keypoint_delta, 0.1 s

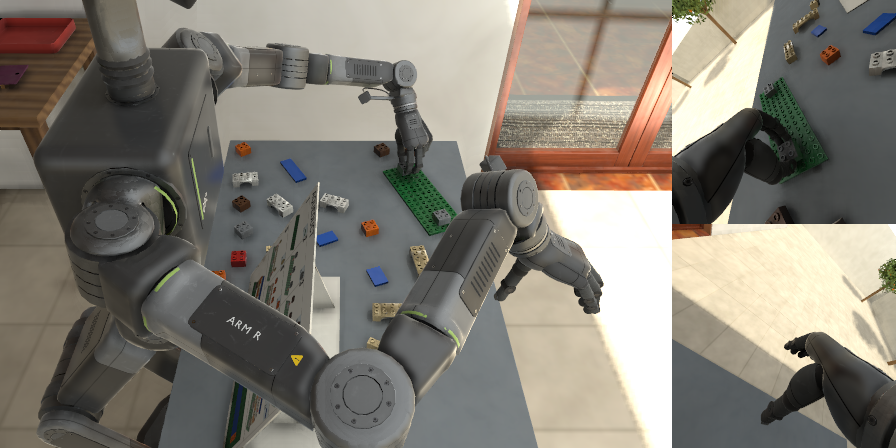R 302 641 534, 0 100 0, 100 0 2, 96, tips 15 -12 123, 21 106 124, 4 106 125, -13 107 122, -28 104 102. L 183 892 1170, 0 100 -1, -38 0 92, 26, tips 15 -26 124, 23 -66 125, 6 -66 125, -10 -42 56, -22 -42 51. Base. Camera 1688, 0 69 73, 100 0 0

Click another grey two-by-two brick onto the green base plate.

R500500500500500500500500500 L499501499506499487494499514t502470489i498516495m499515493r500500500l500500500 B500500500
